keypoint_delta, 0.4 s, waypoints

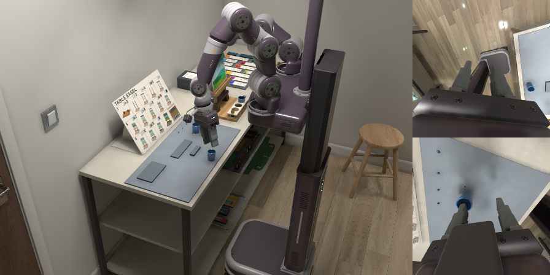R -7 1213 2005, 0 100 0, 100 0 5, 60. L 19 952 1390, 19 96 -19, -57 27 78, 40. Base. Camera 2112, 0 56 83, 100 0 0

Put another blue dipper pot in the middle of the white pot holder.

R458505490498498494498500501 L500500500500500500500500500 B500500500
